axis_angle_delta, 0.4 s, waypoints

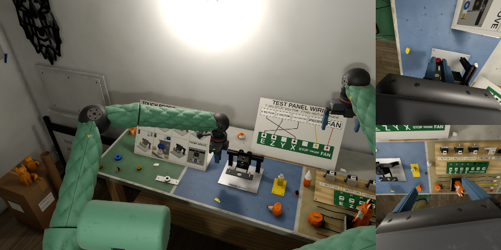R 639 -719 361, 0 0 -100, -12 -99 0, 110. L 687 -245 140, 0 1 -100, 93 -36 -1, 14. Base. Camera -307 -214 1078, 80 8 -60, 7 -100 -5

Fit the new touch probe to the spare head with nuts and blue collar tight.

right position: 0.0 0.0 0.0
left position: -0.5 -5.6 -1.5; rotation: -0.45 -0.06 0.89 1.2; gripper: 1.0
